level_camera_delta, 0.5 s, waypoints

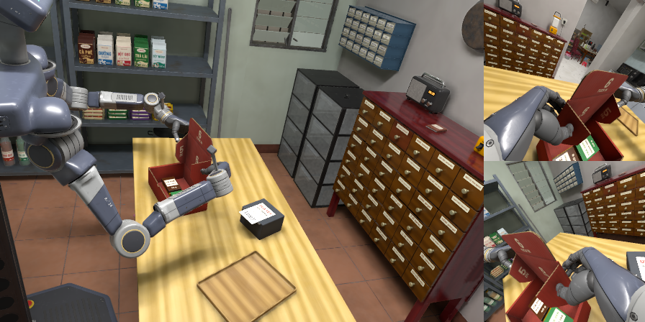R -21 722 1119, -60 50 62, 72 0 69, 21, tips 14 30 123, 21 66 125, 4 66 124, -13 66 122, -28 68 109. L -123 722 1292, 27 50 -82, -95 0 -31, 27, tips 14 -27 123, 21 -69 124, 4 -70 125, -13 -67 122, -27 -69 109. Base. Camera 1727, 8 51 86, 99 -15 0

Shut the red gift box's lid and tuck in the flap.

R475505488513502478479t501508499i500491499m500494499r500494500l500494500 L477506484513498478484t502497500i500503499m500502500r500501500l500501500 B500500500
